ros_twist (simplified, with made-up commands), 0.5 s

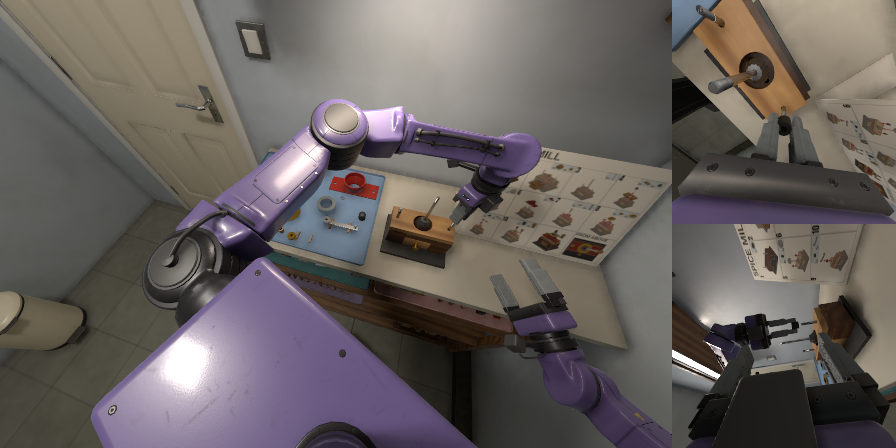R 490 -147 179, 67 74 0, 0 0 -100, 94. L 578 5 161, 0 0 -100, 93 -37 0, 19. Base. Head 40 58. Camera 103 44 662, 41 34 -85, 64 -77 0

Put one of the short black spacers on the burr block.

right_twist: {linear: {x: 0.000, y: 0.000, z: 0.000}, angular: {x: 0.00, y: 0.00, z: 0.00}}
right_gripper: {position: 0.094}
left_twist: {linear: {x: -0.001, y: 0.001, z: -0.020}, angular: {x: 0.00, y: 0.00, z: 0.00}}
left_gripper: {position: 0.000}
cmd_vel: {linear: {x: 0.000, y: 0.000}, angular: {z: 0.000}}
head: {pan: 0.00, tilt: 0.00}
